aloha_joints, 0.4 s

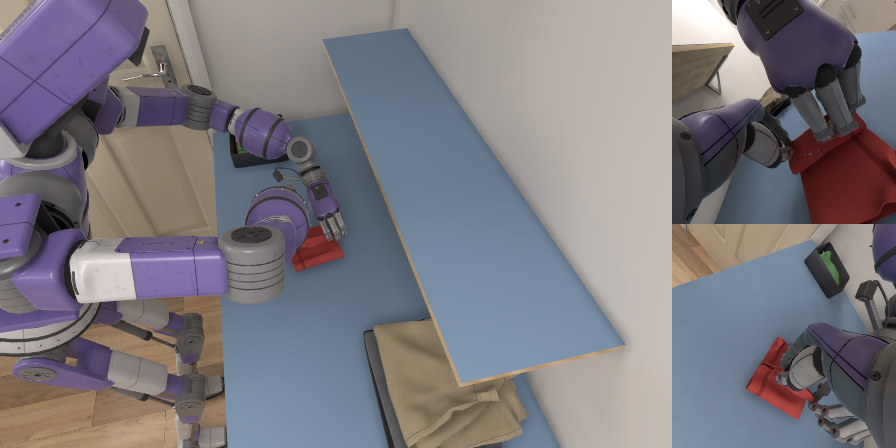R joints 110 13 -118 94 -104 38 168, 446 63 830, 23 -23 -94, -9 96 -26, 3, tips 15 42 123, 20 56 123, 4 65 125, -13 68 122. L joints 75 40 -72 77 113 -41 -79, 539 75 827, 20 -26 -94, -9 95 -28, 3, tips 18 -43 122, 21 -58 125, 4 -65 125, -12 -68 122. Torso joints 452. Base. Camera 416 -625 1700, 13 64 -76, 97 -23 -3
[1.310, 0.690, -1.250, 1.348, 1.981, -0.718, -1.379, 0.03, 0.018, -0.043, 0.122, 0.021, -0.058, 0.125, 0.004, -0.065, 0.125, -0.012, -0.068, 0.122, 1.918, 0.223, -2.060, 1.633, -1.812, 0.660, 2.926, 0.04, 0.015, 0.042, 0.123, 0.020, 0.056, 0.123, 0.004, 0.065, 0.125, -0.013, 0.068, 0.122, 0.452, 0.000, 0.000, 0.000]

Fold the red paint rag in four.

[1.255, 0.693, -1.204, 1.286, 2.045, -0.751, -1.498, 0.00, 0.019, -0.052, 0.119, 0.020, -0.043, 0.119, 0.004, -0.064, 0.125, -0.012, -0.068, 0.122, 1.833, 0.171, -2.002, 1.557, -1.864, 0.731, 2.919, 0.00, 0.021, 0.059, 0.116, 0.020, 0.041, 0.116, 0.004, 0.065, 0.125, -0.013, 0.067, 0.122, 0.453, 0.000, 0.000, 0.000]
